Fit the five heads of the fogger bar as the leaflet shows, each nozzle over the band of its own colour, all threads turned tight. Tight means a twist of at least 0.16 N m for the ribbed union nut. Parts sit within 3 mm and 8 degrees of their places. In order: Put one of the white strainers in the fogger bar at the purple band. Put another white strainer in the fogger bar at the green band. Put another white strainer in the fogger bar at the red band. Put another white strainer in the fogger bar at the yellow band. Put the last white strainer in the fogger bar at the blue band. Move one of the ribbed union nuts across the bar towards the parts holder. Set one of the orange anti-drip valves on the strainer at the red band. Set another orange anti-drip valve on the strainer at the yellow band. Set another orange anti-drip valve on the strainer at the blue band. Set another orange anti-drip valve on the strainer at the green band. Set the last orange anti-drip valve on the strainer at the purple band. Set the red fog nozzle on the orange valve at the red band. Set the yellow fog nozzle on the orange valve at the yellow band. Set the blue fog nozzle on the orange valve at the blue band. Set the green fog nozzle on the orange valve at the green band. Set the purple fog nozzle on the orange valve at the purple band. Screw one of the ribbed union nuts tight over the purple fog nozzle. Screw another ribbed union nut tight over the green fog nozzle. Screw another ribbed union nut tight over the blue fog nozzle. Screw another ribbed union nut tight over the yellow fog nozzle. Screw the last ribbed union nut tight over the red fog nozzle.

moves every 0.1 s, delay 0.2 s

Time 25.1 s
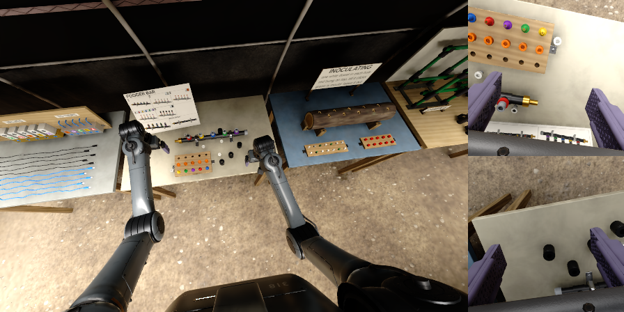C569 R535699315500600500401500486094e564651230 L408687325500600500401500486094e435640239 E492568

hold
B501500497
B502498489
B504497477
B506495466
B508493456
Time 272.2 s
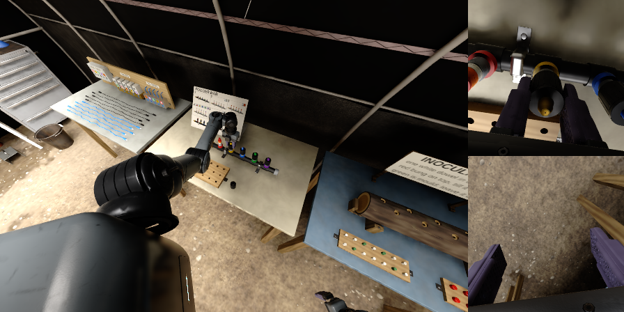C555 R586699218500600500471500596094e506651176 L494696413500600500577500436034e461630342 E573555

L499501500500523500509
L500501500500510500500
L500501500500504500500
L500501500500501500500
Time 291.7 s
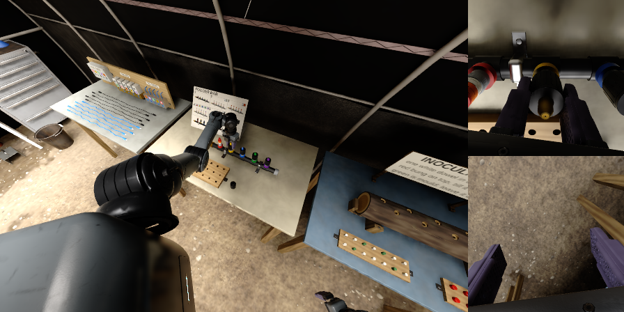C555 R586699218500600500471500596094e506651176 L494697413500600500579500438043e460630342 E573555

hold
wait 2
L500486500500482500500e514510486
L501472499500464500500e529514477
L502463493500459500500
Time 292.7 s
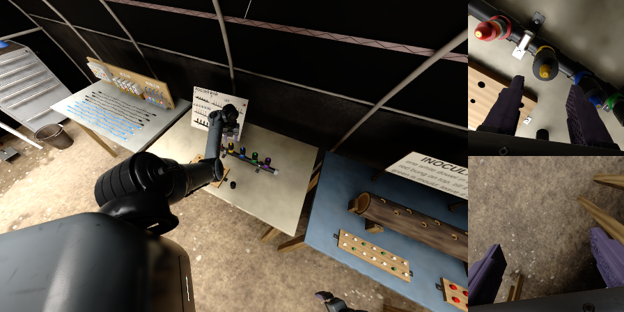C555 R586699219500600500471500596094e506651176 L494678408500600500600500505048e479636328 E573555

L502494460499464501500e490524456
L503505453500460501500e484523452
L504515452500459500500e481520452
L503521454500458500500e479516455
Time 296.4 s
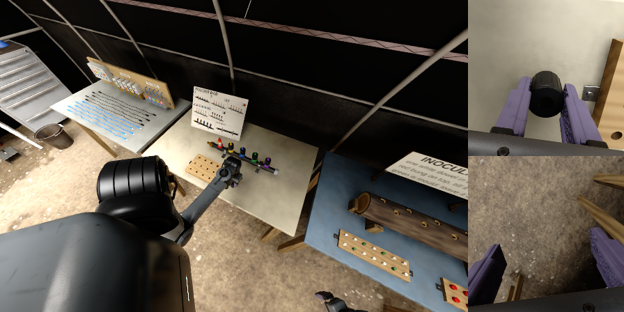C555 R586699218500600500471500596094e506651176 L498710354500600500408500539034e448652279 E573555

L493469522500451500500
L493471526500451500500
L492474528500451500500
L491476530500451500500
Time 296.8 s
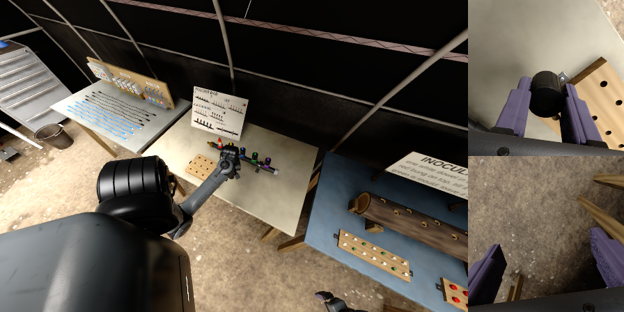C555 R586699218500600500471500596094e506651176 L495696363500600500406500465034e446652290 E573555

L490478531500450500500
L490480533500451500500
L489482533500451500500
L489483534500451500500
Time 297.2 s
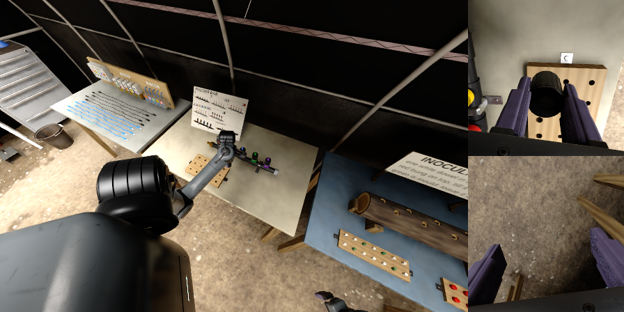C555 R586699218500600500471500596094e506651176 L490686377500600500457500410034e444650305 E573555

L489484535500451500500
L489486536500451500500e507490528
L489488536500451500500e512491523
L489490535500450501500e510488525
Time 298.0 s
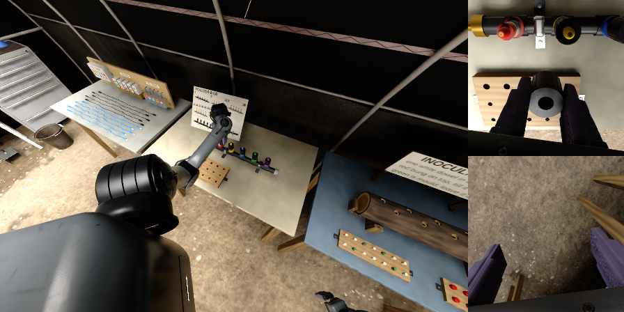C555 R586699218500600500471500596094e506651176 L480675409500600500589500454034e450638333 E573555

L491509531501451501500
L494513520500451501500
L497514510500455500500
L499509503500472500500
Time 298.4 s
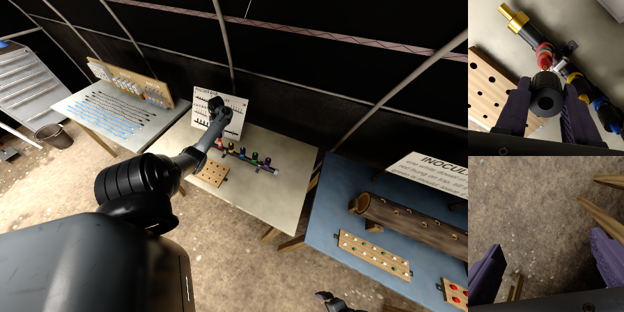C555 R586699218500600500471500596094e506650176 L476678422500600500596500529034e460629343 E573555

L500503500
hold
hold
L500511500500500500500
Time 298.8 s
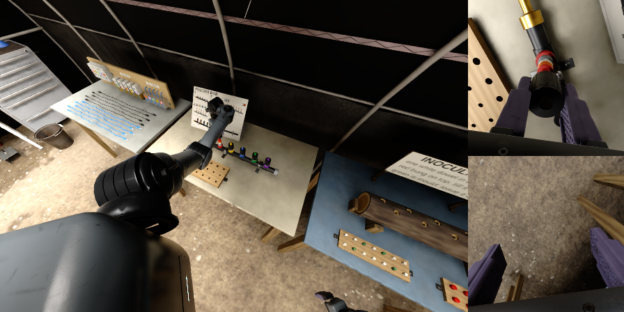C555 R586699218500600500471500596094e506651176 L475681423500600500586500551034e463628344 E573555

L500522501
L501522500
L500517500
L499515500e512498499
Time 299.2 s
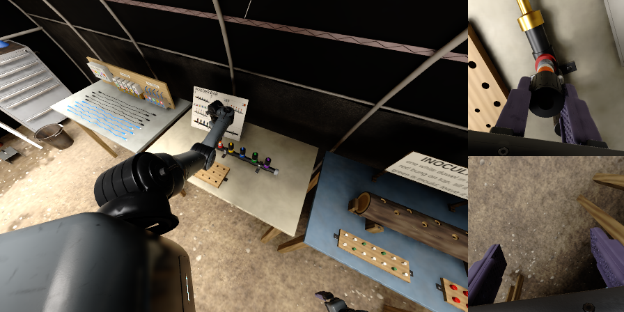C555 R586699218500600500471500596094e506650176 L475688423500600499586500551034e468628343 E573555

L500516500e513495501
L501514500e511496501
L500511500e507497500
L499506500e504498500
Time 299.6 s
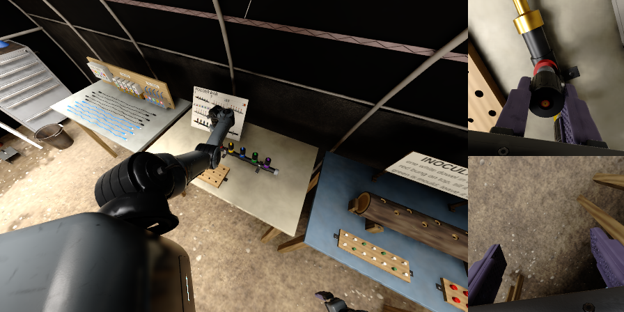C555 R586699218500600500471500596094e506651176 L475695423500600500586500551034e474626343 E573555

hold
hold
hold
L500501500500517500500
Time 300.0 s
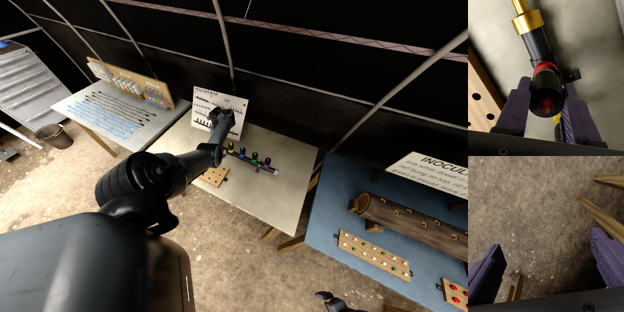C555 R586699218500600500471500596094e506651176 L475696423500600500586500551034e474625343 E573555

L500501500501536500500
L500501501501546500500
L500501501500552500500e485515488
L500501500500555500500
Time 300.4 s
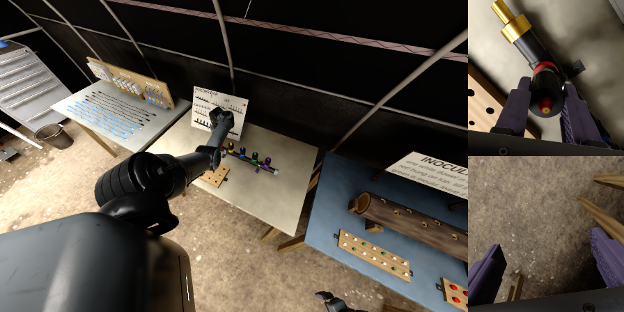C555 R586699218500600500471500596094e506650176 L475696423500600500600500509034e471629341 E573555

L499501500500555500500
L499501500500555500500
L499501500500555501500
L499501501500555501500
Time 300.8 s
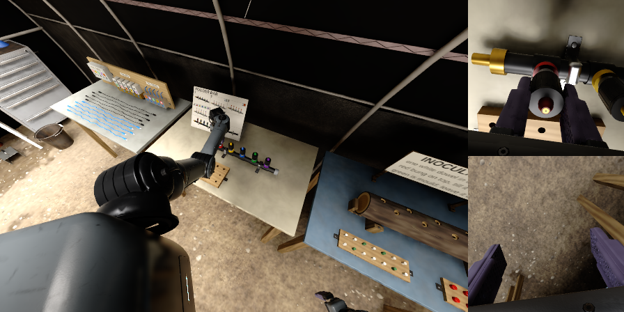C555 R586699218500600500471500596094e506650176 L475696423500600500574500433034e466634336 E573555

L499501501500555500500
L499501501500555500500
L499501501500555500500
L499501501501555500500
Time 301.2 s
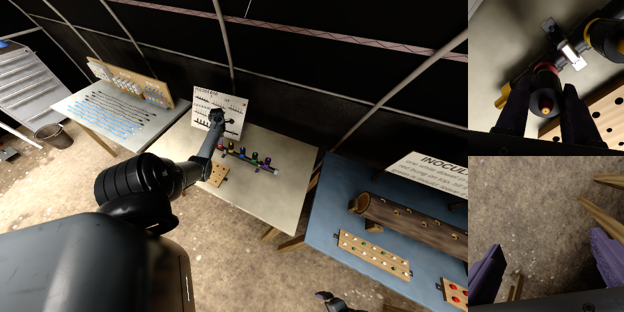C555 R586699218500600500471500596094e506650176 L475696423500600500500500400034e463636334 E573555

L499501501501554501500
L499501501501554501500
L499501501500555500500
L499501501500555500500
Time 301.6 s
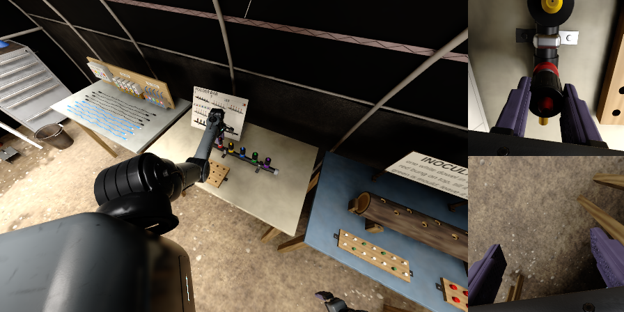C555 R586699218500600500471500596094e506651176 L475696422500600500426500433034e461637333 E573555

L499501502500555500500
L499501502500555500500e492493511
L499501502501555500500
L500501502501555500500
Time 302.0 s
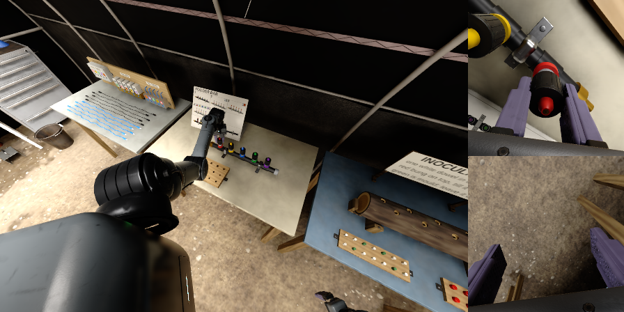C555 R586699218500600500471500596094e506651176 L475696422500600499400500510034e458635336 E573555

L500501502501555500500
L500501502501555500500
L500501502501555501500
L500501502501555501500
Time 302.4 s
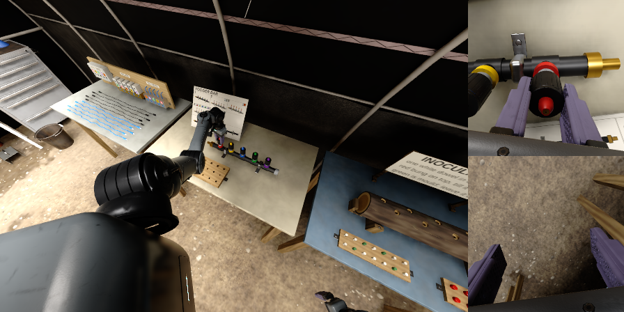C555 R585699218500600500471500596094e506650176 L475696422500600500441501581034e455631341 E573555

L500501501500555500500
L500501501500555500500
L500501501501555500500
L500501501501555500500
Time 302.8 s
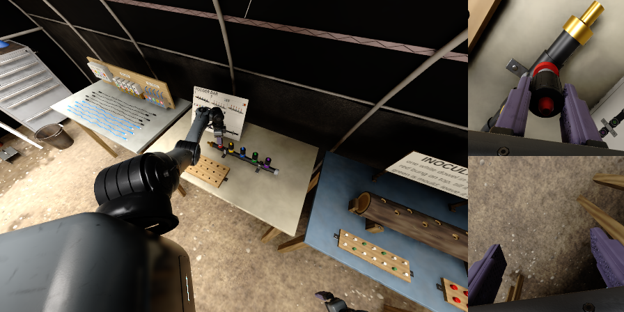C555 R585699218500600500471500596094e506650176 L475696423500600499520501598034e451624348 E573555

L500501501501554501500
L500501501501555501500
L500501501500555500500
L500500501500555500500e497491505
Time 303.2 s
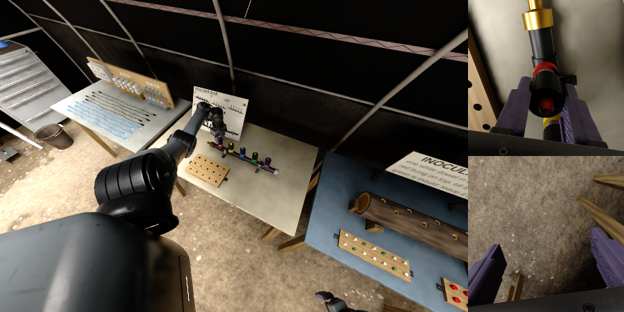C555 R585699218500600500471500596094e506650176 L475696423500600500586500551034e447617354 E573555

L500500501501555500500
L500500501500555500500
L500500501500553500500
L500500501501548500500
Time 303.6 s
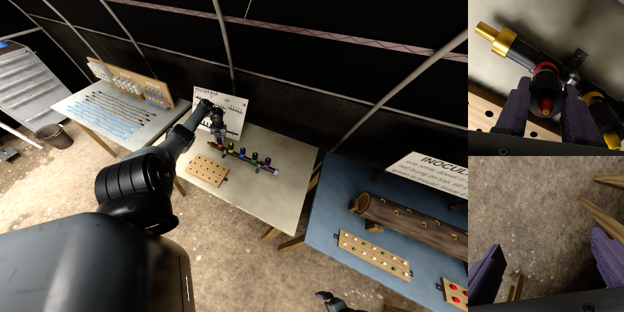C555 R586699218500600500471500596094e506650176 L475697423500600500595500470034e446613356 E573555

L500500501500541500510
L499500501500525500509
L499500501501511500500
hold
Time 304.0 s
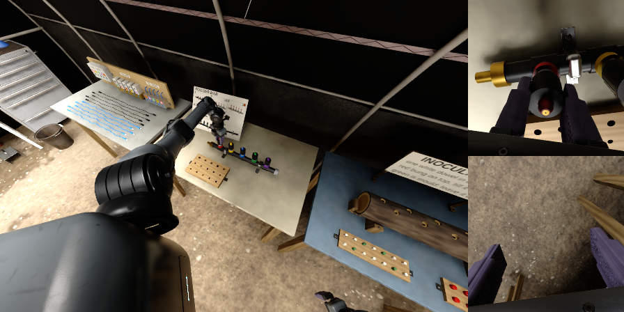C555 R586699218500600500471500596094e506650176 L475697423500600500563500422034e445610358 E573555

hold
L500500500
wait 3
L500501500500481500500e502506497
L500500500500461500500
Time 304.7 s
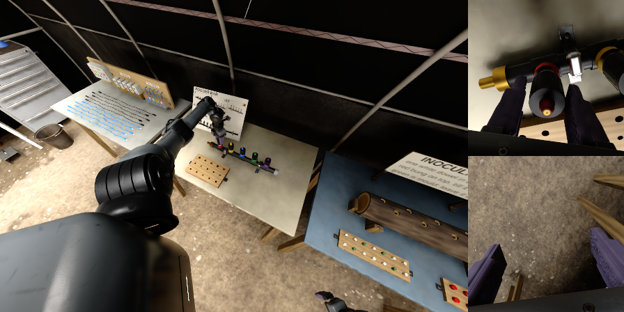C555 R586699218500600500471500596094e506651176 L475697423500600500560500420043e445610358 E573555

L500501499500452500500
L500500500500448500500
L500500500500446500500e503510494
L500500500500446500500
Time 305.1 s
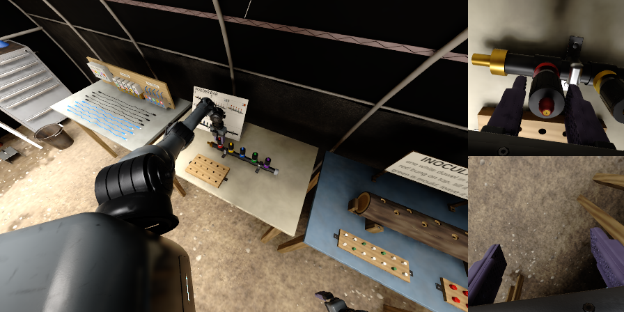C555 R586699218500600500471500596094e506650176 L475697423500600500595500467043e446613356 E573555

L500501499500446500500
L500500500500446500500e505512492
L500500500500446500500
L500500500500446500500
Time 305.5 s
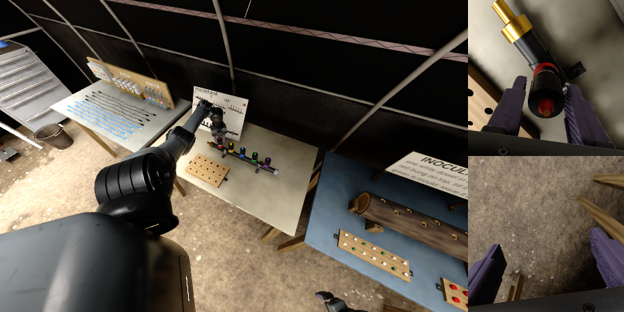C555 R586699218500600500471500596094e506650176 L475697423500600500588500548043e447618353 E573555

L500500500500446500500
L501500500500447500500e509516487
L501501500500446501500
L500501500500446501500
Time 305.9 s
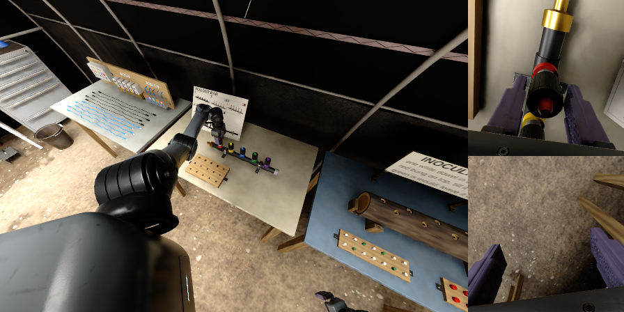C555 R586699218500600500471500596094e506651176 L475696423500600500523500597043e450624348 E573555

L499500500500447500500
L500500500500447500500
L500500500500447501500
L500500500501447501500
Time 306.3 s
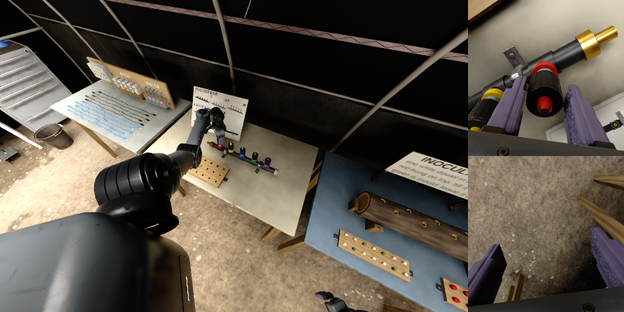C555 R586699218500600500471500596094e506650176 L475696423500600499443501582043e455631342 E573555

L500500500501446500500
L500500500500446500500
L500500500500446500500
L500500501501447500500
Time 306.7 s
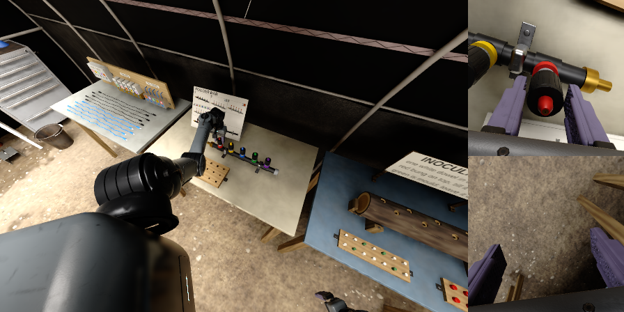C555 R586699218500600500471500596094e506650176 L475697423500600500401500513043e458635336 E573555

L500501500500447501500
L500500500500447501500
L501499501501447500500
L500500500501446500500
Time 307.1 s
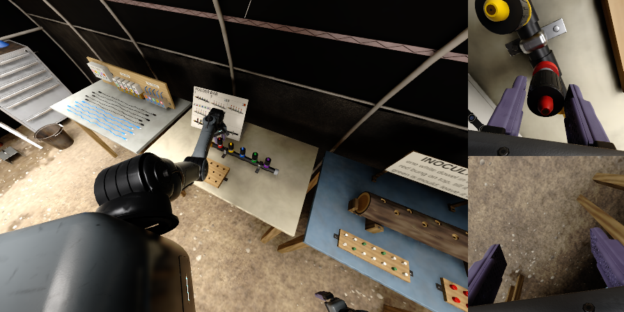C555 R586699218500600500471500596094e506650176 L475697423500600499424499435043e460637334 E573555

L500500500500446500500
L500500500500447500500
L500500500500447500500
L500500500500447500500
